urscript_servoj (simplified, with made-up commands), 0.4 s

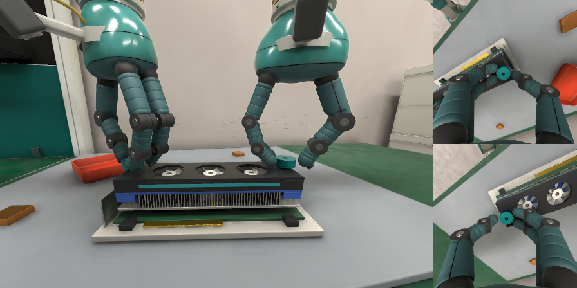R joints 109 59 -63 128 -81 96 -155, 374 -96 90, 0 -1 -100, 34 94 0, 25, tips 0 -21 145, 12 21 147, -12 22 146. L joints 115 62 -71 129 -79 89 151, 375 97 92, 1 -1 -100, 53 85 0, 23, tips 0 20 145, 12 -20 146, -12 -20 146. Torso joints 384. Base. Camera 189 -2 142, 98 -2 -20, -2 -100 0
right: servoj([1.8950, 1.0230, -1.0911, 2.2387, -1.4116, 1.6759, -2.7101])
right: rq_move(205)
right: set_thumb([0.000, -0.021, 0.145])
right: set_index([0.012, 0.021, 0.147])
right: set_middle([-0.012, 0.022, 0.146])
left: servoj([2.0153, 1.0823, -1.2324, 2.2503, -1.3749, 1.5538, 2.6392])
left: rq_move(208)
left: set_thumb([0.000, 0.020, 0.145])
left: set_index([0.012, -0.020, 0.146])
left: set_middle([-0.012, -0.020, 0.146])
set_torso([0.384])
set_base([0.000, 0.000, 0.0000])

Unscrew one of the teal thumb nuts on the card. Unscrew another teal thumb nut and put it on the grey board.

right: servoj([1.9462, 1.0332, -1.1428, 2.2436, -1.3970, 1.6388, -1.8451])
right: rq_move(198)
right: set_thumb([0.000, -0.023, 0.145])
right: set_index([0.012, 0.023, 0.146])
right: set_middle([-0.012, 0.023, 0.146])
left: servoj([1.9717, 1.0622, -1.1723, 2.2455, -1.3891, 1.5990, 1.7969])
left: rq_move(200)
left: set_thumb([0.000, 0.022, 0.145])
left: set_index([0.012, -0.021, 0.146])
left: set_middle([-0.012, -0.022, 0.146])
set_torso([0.382])
